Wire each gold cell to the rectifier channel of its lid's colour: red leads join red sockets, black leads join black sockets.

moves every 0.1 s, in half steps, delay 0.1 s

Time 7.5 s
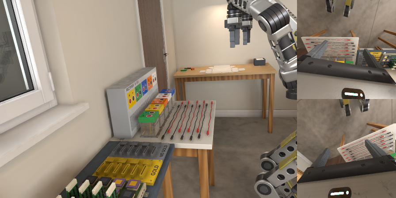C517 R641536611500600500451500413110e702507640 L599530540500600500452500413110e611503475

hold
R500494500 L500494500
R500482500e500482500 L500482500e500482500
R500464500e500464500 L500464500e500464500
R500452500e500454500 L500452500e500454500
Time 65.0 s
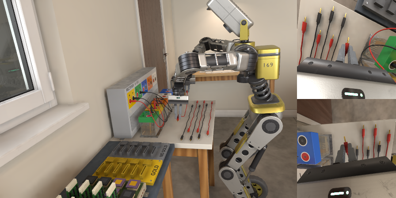C517 R553614667494593537600508495010e599536698 L525621557487597479401489512010e540539503

R459448427493470512500 L480456495531482511500
R457454426493470512500 L480462495532482509500
R456460428493470512500e472478472 L477466496532482509500
R455464427493470512500e472478469 L478470494532482509500
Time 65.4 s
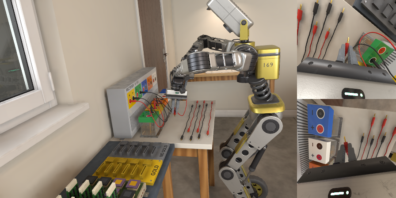C517 R544604651479593530597516517010e593532693 L520612556481598500402481496010e547538489

R451468425493470512500 L477472496532484509500
R450472427493470512500 L477476496532484509500
R450474427493470512500 L474478496532482509500
R450476427491470511500 L475480495532482509500
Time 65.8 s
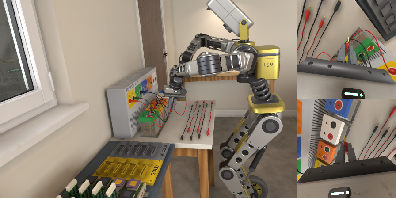C517 R535598637467592521591525534010e589530688 L516607555474595517405477481010e554539481

R448480427491470511500 L474482496531484511500
R447480429493470512500e474498466 L474484496531484511500
R445482428493470512500e475496464 L473486498532482509500
R444484430492470514500 L472486497532482509500
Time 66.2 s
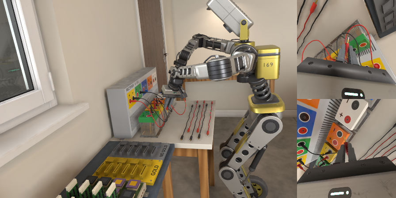C517 R524593622457590507579534552010e583530681 L511603554464587534410477463010e561543473

R443488432492470514500 L470488496532484509500
R442490433493470512500 L469492498532484509500
R440490432493470512500 L468494500532482509500
R438492436493470512500 L468496500532482509500
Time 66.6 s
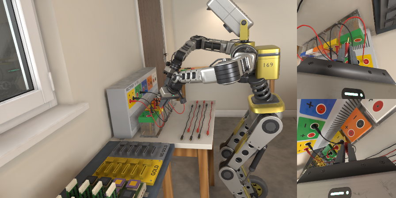C517 R512591607449586492562543566010e577532674 L504601554453574548417482448010e567545468

R438496440493470512500 L466496499531482511500
R434498443493470512500 L463498499531482511500
R429500447492470514500e479528460 L460502502533482510500
R427502455492472514500e480530458 L459506503532484509500
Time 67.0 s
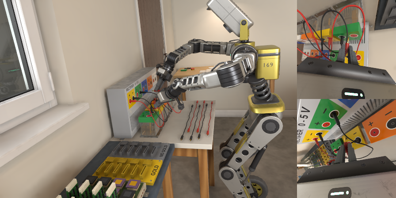C517 R498590594445580476542551575010e572537665 L496600554441558556426489433010e570548467

R430506468494474510500e484534460 L462512505527486509500
R437508481495478509500 L464512506524488507500
R450508494496488507500 L471512506514492504500
R467506501498496503500 L480508502506496501500
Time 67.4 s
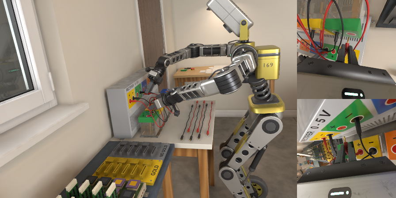C517 R484591588445575463525557579010e568544657 L488603555433544560433499426010e568554468

R485502503 L489504503
R494502503500500500500
hold
hold
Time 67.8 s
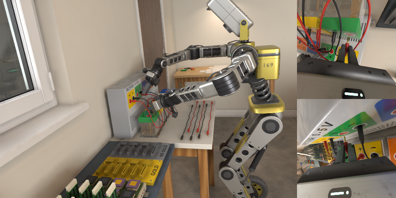C517 R480592589445574462523557579010e568547654 L486604556432543560434500425010e566556470

hold
hold
hold
hold
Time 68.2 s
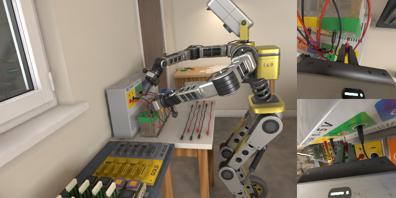C517 R480592589445574462523557578010e568547654 L486604556432543560434500425010e566556470

hold
R495500501 L498504499
R490502501 L498508499
R488502500 L500512500
R487500502 L500512500
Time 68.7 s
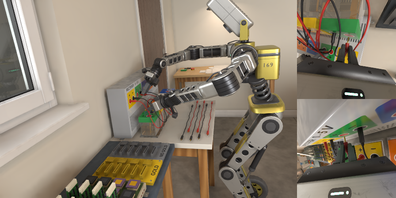C517 R479592589445574462523557578010e567547653 L486605555432543560434500425010e566557470

R486500504 L500514500
R485502505 L500516500
R489500503 L500512500
hold
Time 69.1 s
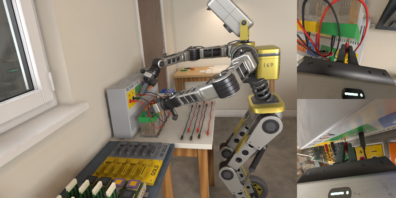C517 R477592590445575462524557579010e567548650 L486607555432542560434500425010e566559470

hold
hold
R481500505 L500518500
R470500508 L500532500
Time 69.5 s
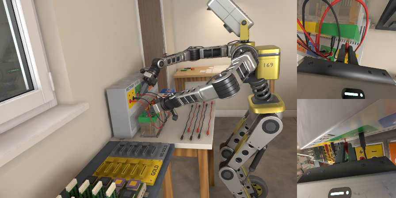C517 R476592590445575462524557579010e567548650 L486608555432542560434500425010e566559470

R467500509 L500536500
R466498510 L500538500
R468498511 L500534500
R478498506 L500530500
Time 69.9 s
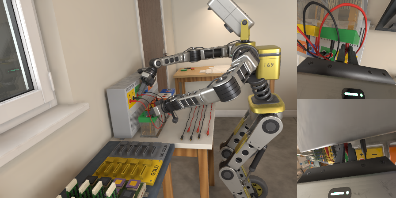C517 R474592590447576462524557579010e566550644 L486610555431540561434499425010e567562471

R492498502 L500514500e492486502
R505498499 L500498500e491472499
R508498498 L500494500
hold
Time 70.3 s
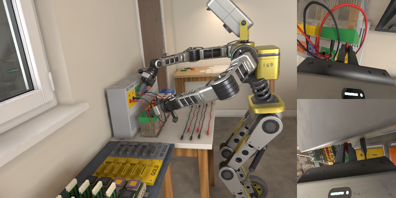C517 R474592590444574462523557579010e566549647 L486610556432543560434500425010e566560471

hold
R508498498501498498512 L500494500499500502512
hold
R504498500500500500500
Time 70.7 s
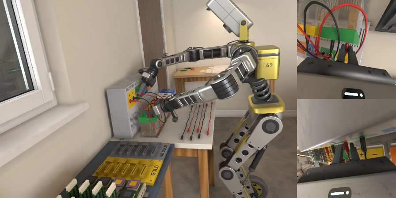C517 R475592590445574462523557579022e567549648 L486609556432542560434499425022e566559471

hold
R502500501 L502502497
R517488507 L515494490
R535476519e511470553 L530484481
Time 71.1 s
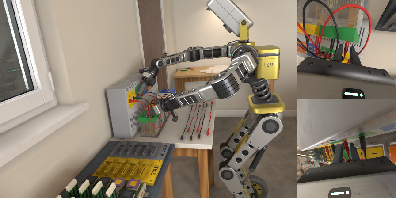C517 R476591591445574462523557579022e567548650 L487609555432543560434500425022e567559470

R560468535502508497500 L545478475492504498500
R577470550502518492500 L552478475482510494500
R581476559504524489500 L550482483475514492500
R577486562507528488500 L546488492470516492500
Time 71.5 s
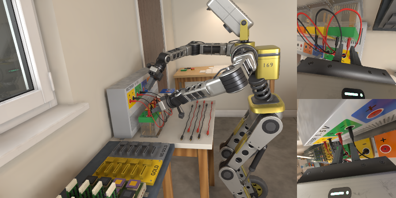C517 R488586598444576468532555577022e571540663 L496605550436549559430495428022e572553466

R573494561507530488500 L544496500468518491500
R569498564507532488500 L542498504468518491500
R566502565506532485500e531468539 L537500508468518491500
R565506564506530485500 L533502510467520490500
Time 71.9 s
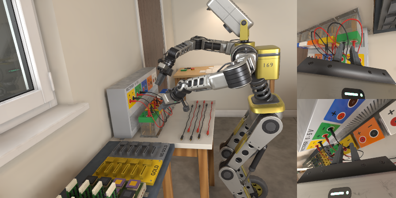C517 R504584612445582484552548570022e578533675 L505604550447566553422485440022e575549464

R563510563508530486500 L531504514467520490500
R563514563507532488500 L531506514468518491500
R561514562507532488500 L529508514468518491500
R561516562508532486500 L529510514468518491500
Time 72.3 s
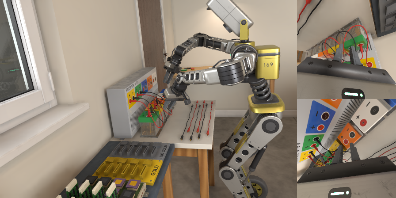C517 R518586625451587500571540558022e584528683 L512605552459581542413478456022e570546467

R558520560508530486500e525488521 L528510516468518491500e455478534
R558520560507530488500 L528510516468518491500
R558524560505530487500 L528512516468516491500
R556526558505532487500 L527516518468516491500
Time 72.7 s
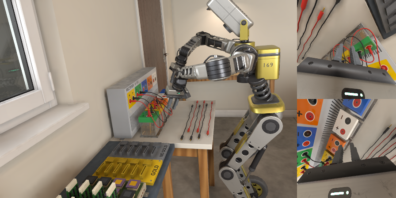C517 R530590638461591514586530542022e590527688 L518607556469591526407476474022e561542474

R555528556508532486500 L527516518468518491500
R556530554508530486500 L527516518468518491500
R556534554507530488500 L528518519467518490500
R556536554507530488500e519508518 L528522519467518490500
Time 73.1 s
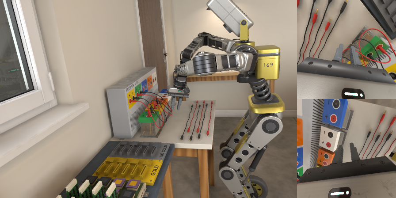C517 R544598651476593527596519520022e596529694 L525611560479598505402479494022e548538489

R556540551507530488500e517508515 L528524516468518491500
R557542550507532488500 L530526516468518491500
R556546547507532488500 L530526516468518491500
R557552545505530487500 L532528517468518491500
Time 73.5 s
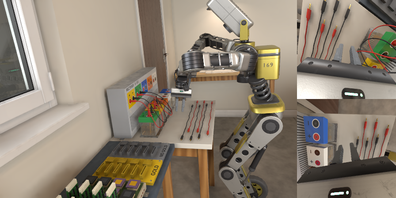C517 R554605660489593535599511500022e599531697 L530615563484598486402485510022e541538500

R557560541505530487500 L534536513468516491500
R558568536507530488500 L535540511470516492500
R550568525506526490500 L534540506475516492500
R540564514505520491500 L531538502478512494500e491516559
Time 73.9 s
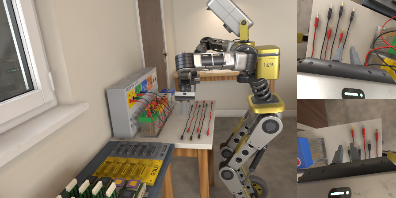C517 R567619669506592539598503479022e602538700 L537623566487593466403495524022e536540518

R527548505503512495500 L523528500488506497500e496514539
R518532501 L515518497e499510518
R508518498 L508510498e499506497
R504508498 L503506499
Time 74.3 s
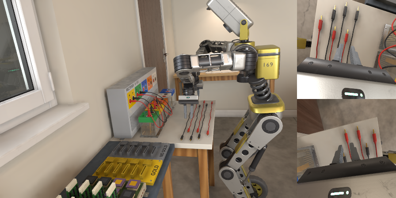C517 R572628670512591541596500472022e601544700 L542628566487591460404499528022e534544526

hold
hold
R500500500
L500500500
R501504503 L499502497
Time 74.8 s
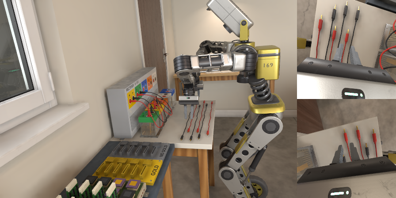C517 R572629670512591540596500472022e601544700 L542629566488591460404499528022e534544526

R505524519 L494524478498500499500
R511546541e525528517 L489548456
R514554543e529536517 L490554454e500516477
R510548531e516518509 L491546467e502520480
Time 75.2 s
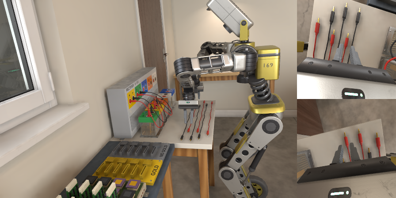C517 R574635675512591540596500472022e603547702 L540635560488590459404500528022e534547523

R504536516e507516504 L494534483
R500524507 L498526492
R501514503 L501516498
R500506500e501512498
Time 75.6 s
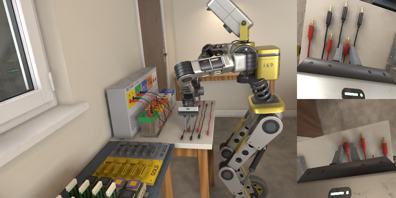C517 R575642679512591540596500472022e606551703 L539642556488590459404500528022e535551521

Re504512500 L500504500
hold
hold
R501504498498500499478 L499504502501500498478
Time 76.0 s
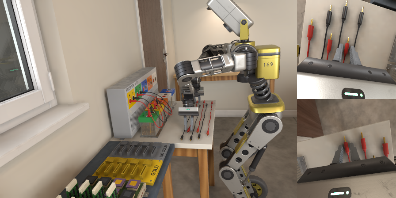C517 R575642679512591541596500472022e606553703 L539642556488590459404500528022e535551521

hold
L500504500
hold
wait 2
R500480500 L499474502
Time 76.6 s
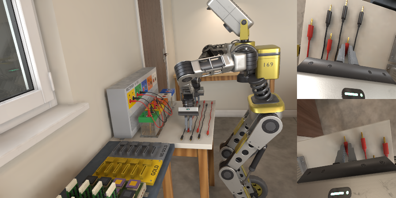C517 R575642678512591540596500472010e606553703 L539642556488590459404500528010e535551521

R498456499 L497440505500502500500
R492432498493506508500 L493412512503510502500
R486426496488512516500 L491404520505518503500
R480428495482516522500 L488406528507526504500
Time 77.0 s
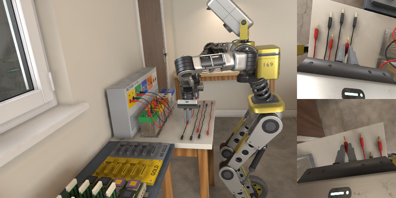C517 R573630678508593536595504468010e613547706 L538626559484591462406498535010e535541517

R476436493480516523500 L485418533507530504500e509442493
R472444493479518525500e551478516 L480432537507530504500
R470450492479518525500 L478440541509530505500
R469458493479518525500 L478448541509530505500
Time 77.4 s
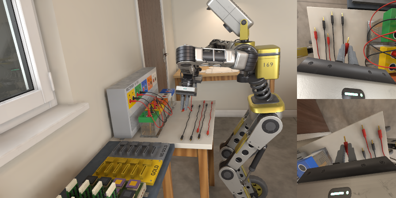C517 R568618677496597523589514456010e621544709 L535612566475592471415494552010e537533517

R470464492477516524500 L478456541509532505500
R467466492479516525500 L476462541509532505500
R467470492479518525500 L475464543509530505500
R467474492479518525500 L475468543509530505500
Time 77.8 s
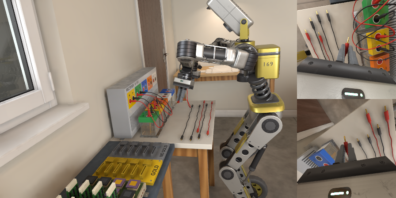C517 R561611675481598508580521443010e629543711 L530603574467593483429487570010e538527517

R467476492479518525500 L475472543509530505500
R467478492479518525500 L473476542509530505500
R466480494479518525500 L472476544509530505500
R466482494479516525500 L472480544509532505500
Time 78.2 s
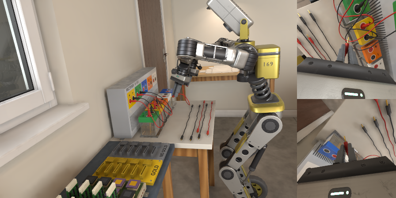C517 R554605673464593497567524430010e635544711 L525597584461592497447481583010e538525517

R465484493478516526500 L469482545509532505500
R464486495478518526500 L467484544509530505500
R464488495479518525500 L467486544509530505500
R462490494479518525500 L467488544510530503500
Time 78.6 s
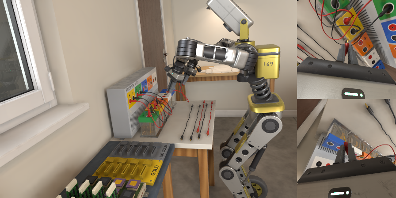C517 R547602672446583488553523418010e640545712 L518593593459591512468474591010e538526517

R461490496479518525500 L466490545510530503500
R461492496479518525500 L463492543509530505500
R460494497479518525500 L462494545510532506500
R457498498479518525500 L458494545510532506500
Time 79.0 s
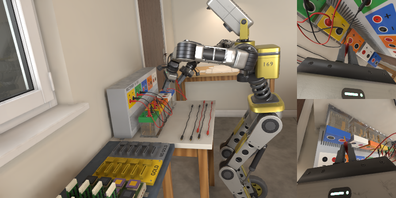C517 R537600671429568484536516408010e640548712 L509591604461588529493466594010e537529517

R457500498479518525500 L456498544509530505500
R454502499478518526500 L450500542509530505500
R453506500479516525500 L447502543509530505500
R454510503481514521500 L445506538509528505500
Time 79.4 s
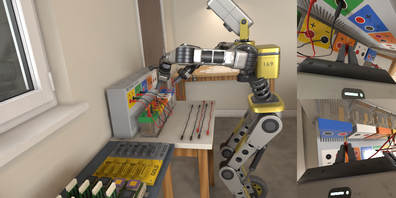C517 R529601671417553484523507403010e637551711 L500591612466585541512461591010e536533520

R460510504484512519500 L448508530507524504500
R469510505490508513500 L458506520503514502500
R481508505 L471504513502506501500e500506516
R489504503499502502500e488500500 L484504507
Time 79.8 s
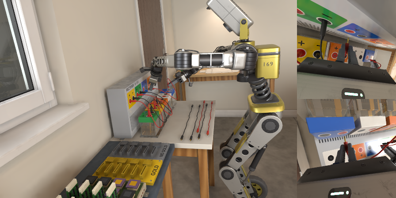C517 R521603672411543486516500401010e633559710 L491592618471582548525458587010e535539524

R496502502
hold
L500500500
hold
hold
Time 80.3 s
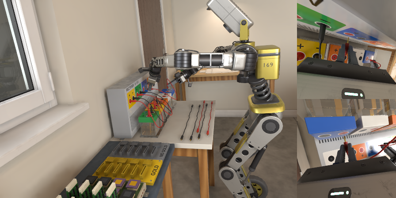C517 R520603672410542486515500401010e632559710 L489592618470582549526458587010e535539526

R500506500 L496500502
R497510501 L491500504
R497512501 L489500503
R499512502 L487500502
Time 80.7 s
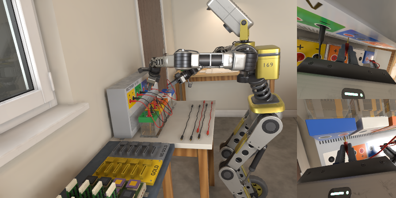C517 R520605672410542486515500401010e631560710 L488592619471582549526458587010e535539527

R500514500 L486500504
R501516498 L484500504
R500512500 L489500503
hold
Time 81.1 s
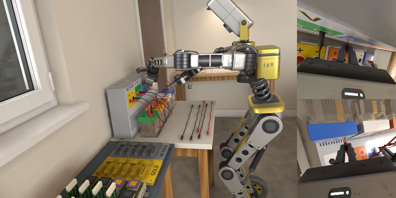C517 R520607672410542486515500401010e631561710 L486592619471582549526458587010e534540529

hold
R500522500 L484500504
R500534500 L472500509
R500536500 L469500510
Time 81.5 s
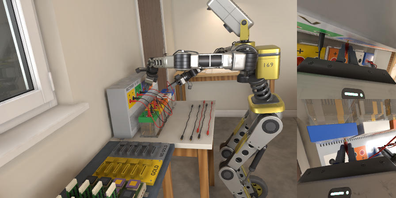C517 R520608672410542486515500401010e631562709 L484592619471582549526458587010e534541530

R500542500 L469500510
R500534500 L474500508
R500532500 L477500507
R500514500 L489500503
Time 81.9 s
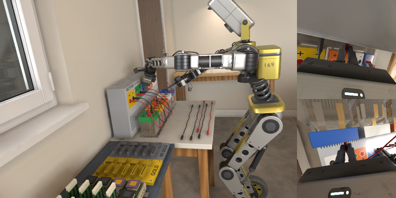C517 R520610672409539486515501401010e631565709 L483592620473584548526458587010e534542533

R500498500 L503500499
R500494500 L505500499
hold
hold
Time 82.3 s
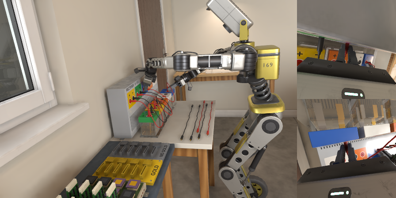C517 R520610672410542486515500401010e631563709 L483593620471582549526458587010e534541530

hold
R500494500500500500511 L505500499500500500511
hold
R503498499
